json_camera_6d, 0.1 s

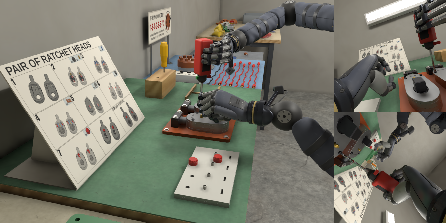R 106 -166 1009, -92 15 -36, 39 38 -84, 36, tips 15 21 124, 21 71 125, 4 71 125, -13 71 122, -28 87 110. L 101 4 910, -59 38 71, 71 67 23, 5, tips 18 -32 107, 18 -62 108, 7 -43 74, -10 -40 66, -21 -39 60. Base. Camera 422, 0 -93 -37
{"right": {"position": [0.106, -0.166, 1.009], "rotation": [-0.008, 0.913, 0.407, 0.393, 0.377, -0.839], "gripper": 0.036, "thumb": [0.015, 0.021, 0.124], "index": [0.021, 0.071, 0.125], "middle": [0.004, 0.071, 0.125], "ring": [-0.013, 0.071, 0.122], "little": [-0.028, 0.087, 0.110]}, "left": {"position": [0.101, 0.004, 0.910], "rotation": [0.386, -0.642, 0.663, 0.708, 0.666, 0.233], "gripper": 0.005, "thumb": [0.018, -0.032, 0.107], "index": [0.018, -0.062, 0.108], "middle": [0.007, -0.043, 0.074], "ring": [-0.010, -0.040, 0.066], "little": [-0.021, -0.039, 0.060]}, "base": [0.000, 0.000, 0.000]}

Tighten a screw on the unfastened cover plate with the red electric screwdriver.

{"right": {"position": [0.105, -0.164, 1.011], "rotation": [-0.003, 0.911, 0.413, 0.388, 0.382, -0.839], "gripper": 0.021, "thumb": [0.016, 0.063, 0.107], "index": [0.020, 0.046, 0.117], "middle": [0.004, 0.060, 0.121], "ring": [-0.012, 0.064, 0.120], "little": [-0.028, 0.088, 0.110]}, "left": {"position": [0.100, 0.004, 0.910], "rotation": [0.385, -0.642, 0.663, 0.709, 0.666, 0.233], "gripper": 0.005, "thumb": [0.018, -0.032, 0.107], "index": [0.018, -0.061, 0.108], "middle": [0.007, -0.043, 0.074], "ring": [-0.010, -0.040, 0.066], "little": [-0.021, -0.039, 0.060]}, "base": [0.000, 0.000, 0.000]}
